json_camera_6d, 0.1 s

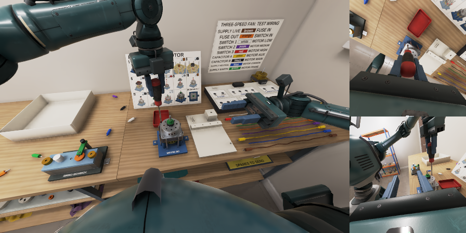R 163 -11 338, -99 12 -12, -16 -70 69, 48. L -62 -87 395, 1 71 70, 88 -34 33, 29. Base. Head -10 45. Camera 472, 0 -71 -71
{"right": {"position": [0.163, -0.011, 0.338], "rotation": [0.001, -0.704, -0.710, -0.164, -0.700, 0.695], "gripper": 0.048}, "left": {"position": [-0.062, -0.087, 0.395], "rotation": [-0.469, -0.619, 0.630, 0.883, -0.336, 0.327], "gripper": 0.029}, "base": [0.000, 0.000, 0.000], "head": [-0.166, 0.785]}

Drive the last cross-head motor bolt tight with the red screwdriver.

{"right": {"position": [0.163, -0.011, 0.338], "rotation": [0.000, -0.705, -0.709, -0.164, -0.700, 0.695], "gripper": 0.048}, "left": {"position": [-0.063, -0.089, 0.392], "rotation": [-0.573, -0.574, 0.585, 0.819, -0.410, 0.401], "gripper": 0.000}, "base": [0.000, 0.000, 0.000], "head": [-0.165, 0.785]}
